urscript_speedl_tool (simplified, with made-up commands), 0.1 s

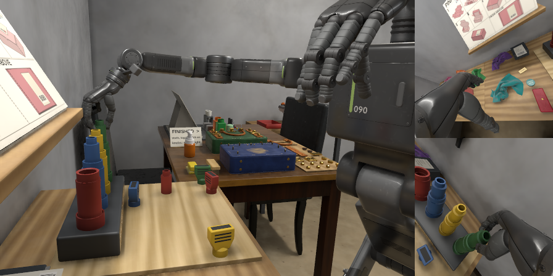R -321 185 939, -1 100 -1, -84 -1 -55, 27, tips 15 24 124, 24 66 126, 6 66 125, -10 43 56, -22 42 51. L 163 28 399, 0 100 0, 84 0 54, 96, tips 15 12 123, 21 -106 124, 4 -106 125, -13 -107 122, -28 -104 102. Base. Camera 434, 0 22 97, 100 -2 0

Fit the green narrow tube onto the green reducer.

right: speedl(in_tool([-0.001, 0.000, 0.020, 0.00, 0.00, 0.00]), a=5)
right: rq_move(223)
right: set_thumb([0.000, 0.000, 0.000])
right: set_index([0.000, 0.000, 0.000])
right: set_middle([0.000, 0.000, 0.000])
right: set_ring([0.000, 0.000, 0.000])
right: set_little([0.000, 0.000, 0.000])
left: speedl(in_tool([0.000, 0.000, 0.000, 0.00, 0.00, 0.00]), a=5)
left: rq_move(0)
left: set_thumb([0.000, 0.000, 0.000])
left: set_index([0.000, 0.000, 0.000])
left: set_middle([0.000, 0.000, 0.000])
left: set_ring([0.000, 0.000, 0.000])
left: set_little([0.000, 0.000, 0.000])
set_base([0.000, 0.000, 0.00])
